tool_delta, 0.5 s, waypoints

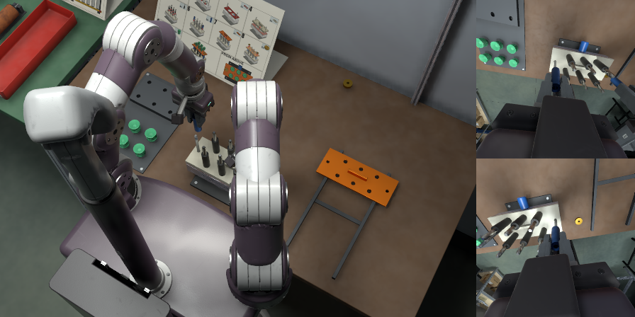R 4 1361 699, 0 100 0, 86 0 -51, 18. L -150 1325 808, 0 100 -1, 86 0 -51, 18. Base. Camera 1573, -3 89 46, 100 3 0

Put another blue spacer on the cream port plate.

R501500552500500500482 L500500500500500500482 B500500500
